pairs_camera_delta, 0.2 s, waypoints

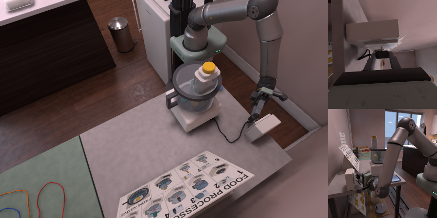R 411 25 720, -51 77 -39, -6 -48 -88, 39. Base. Camera 747, -6 -48 -87

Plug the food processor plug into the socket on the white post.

position x=+2 y=+4 z=-2 rotation rx=+0.1 ry=+0.1 rz=-0.9 grip=-10 | base forward=+0 left=+0 turn_left=+0.0
